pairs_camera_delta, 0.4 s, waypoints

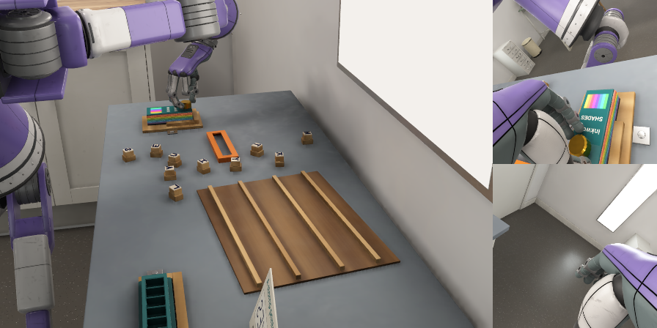R -507 -45 706, 3 90 43, 18 42 -89, 96, tips 15 -12 123, 21 106 124, 4 106 125, -13 107 122. L -149 -157 1431, 2 90 44, 65 -35 68, 30, tips 15 -24 125, 24 -70 125, 7 -69 125, -10 -40 66. Base. Camera 532, -3 -90 -43

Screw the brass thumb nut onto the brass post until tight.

R: position x=+0 y=+0 z=+0 | L: position x=+0 y=+1 z=+0 rotation rx=+0.1 ry=+1.0 rz=+0.4 grip=-8 thumb thumb_x=+0 thumb_y=-6 thumb_z=+0 index index_x=+0 index_y=+5 index_z=+0 middle middle_x=+0 middle_y=+5 middle_z=+0 ring ring_x=+0 ring_y=+0 ring_z=+0 | base forward=+0 left=+0 turn_left=+0.0
